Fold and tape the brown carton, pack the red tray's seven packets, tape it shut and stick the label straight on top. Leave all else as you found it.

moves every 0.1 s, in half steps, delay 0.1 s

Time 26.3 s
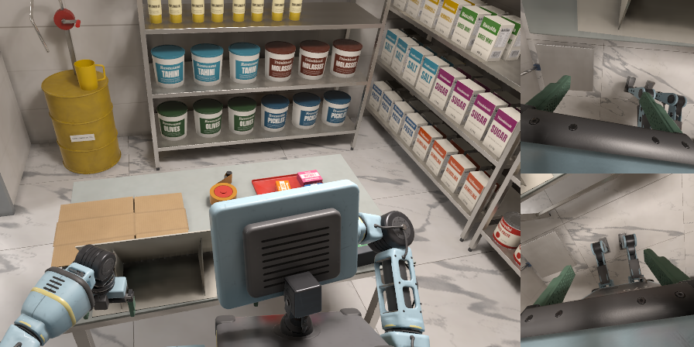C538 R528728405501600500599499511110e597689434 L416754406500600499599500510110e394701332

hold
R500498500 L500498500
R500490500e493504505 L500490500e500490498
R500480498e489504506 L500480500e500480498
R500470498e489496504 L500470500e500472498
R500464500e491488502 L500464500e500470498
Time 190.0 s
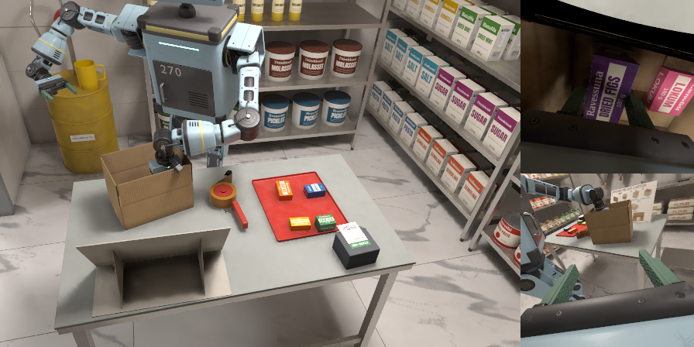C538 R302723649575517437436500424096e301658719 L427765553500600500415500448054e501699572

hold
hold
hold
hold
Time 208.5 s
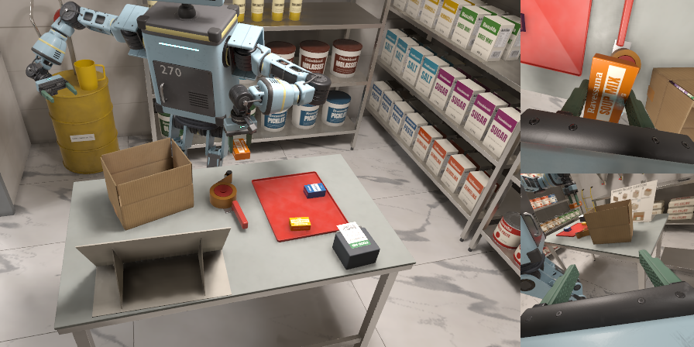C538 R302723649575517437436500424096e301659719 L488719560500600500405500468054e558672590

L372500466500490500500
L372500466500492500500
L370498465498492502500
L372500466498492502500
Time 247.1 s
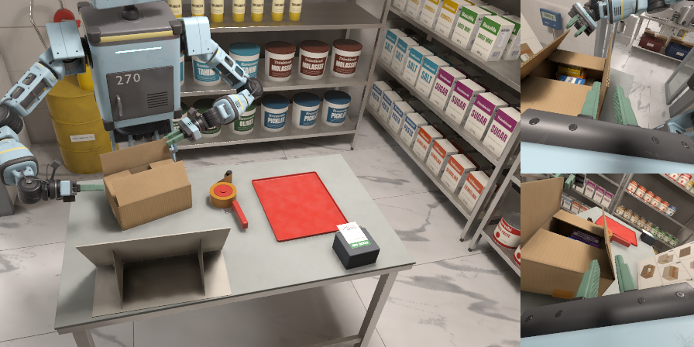C538 R380736517590521538542438433025e289699555 L419731584418526449448503585007e501719680

hold
L502500498504500503500
L511502486524500515500
L520506471543498529500
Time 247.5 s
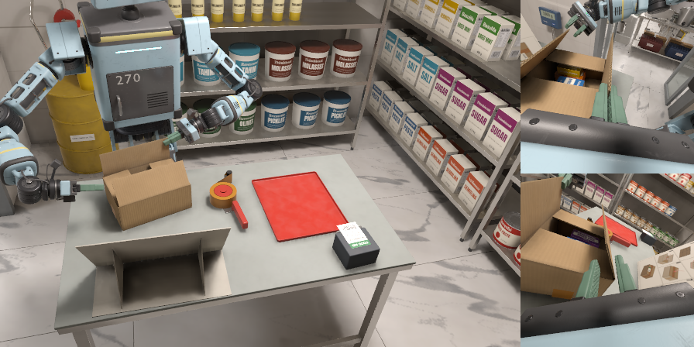C538 R380736517590521538542438433025e289699555 L419731583417526450447495585002e501720678

L523512464555498535500
L525516464557498535500
L523522466557498535500e493506460
L522526468557498535500e491506462
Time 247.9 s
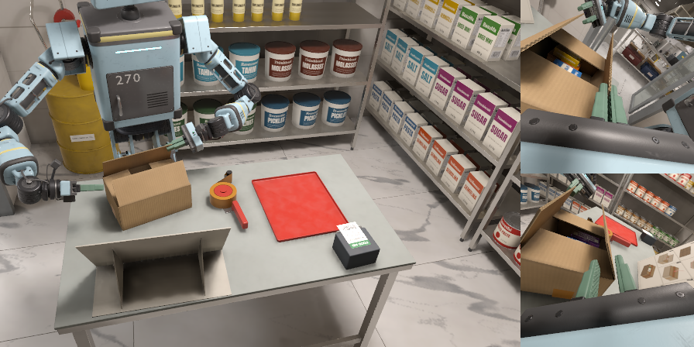C538 R380736517590521538542438433025e289699555 L424733575411522461455449573002e499721669

L520532469557498535500e484510464
L517536473555498535500e482512466
L517540477557498535500
L514542480557498535500
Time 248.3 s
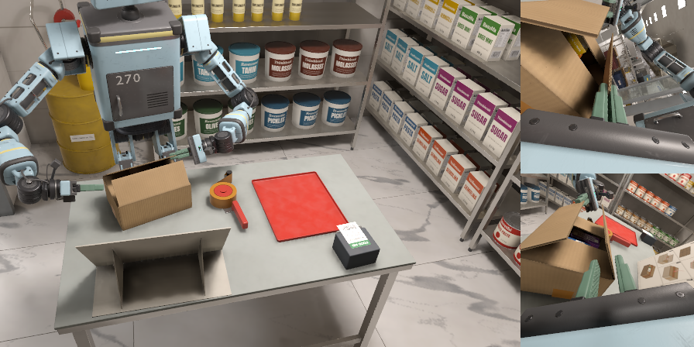C538 R380737517590521538542439433025e289699555 L428740570406513469474414544002e496723661

L511544484557498535500
L508540489547498529500
L503510496507498503500
L497478506466498477513
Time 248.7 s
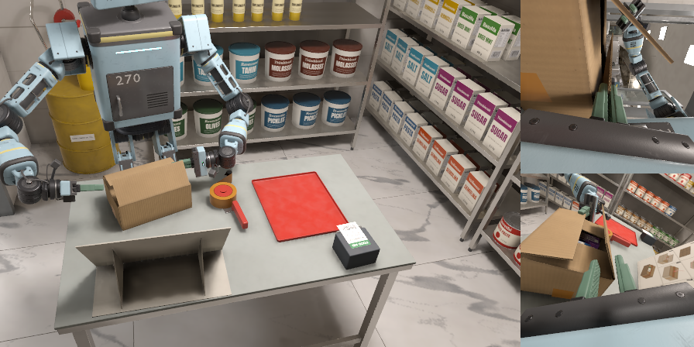C538 R380736517590521538542438433025e289699555 L429746568404505472489402519002e492726657

L495462513445498465500e529482532
L494462519442498463517
L495464526444498463500
L504468535447500466500
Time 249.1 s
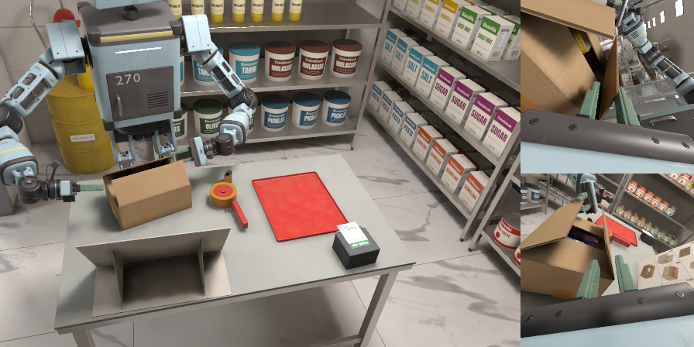C538 R380736517590521538542438433025e289699555 L428738571408517465465424555025e497722665

L536478545465500479500
L562490548485500491500
L549498534
hold
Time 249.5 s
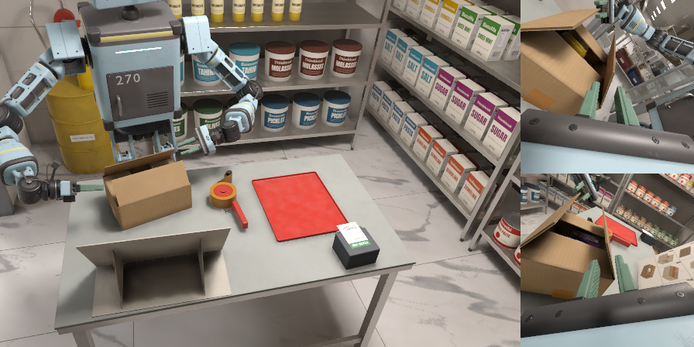C538 R380736517590521538542438433025e289699555 L437735580410521462457439567025e502718676

hold
L498500498
R494500499499500504512
R459496490489496524500
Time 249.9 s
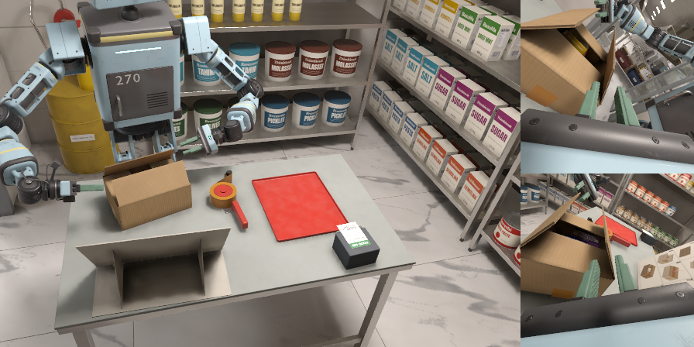C538 R380736517590522538543439433025e289698555 L437735580410521462458438567025e502718676

R420490483479492547523
R399486477475490558500
R397490477474490562509
R397488475474490562500
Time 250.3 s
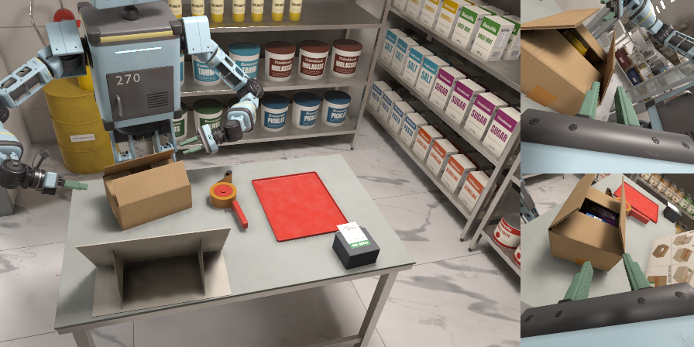C538 R360734513571561536569451447057e279683555 L437735580410521462458438567025e502718676

R395486474474488560506
R391484473474488560500
R391482473474488562506
R391480472474488562500
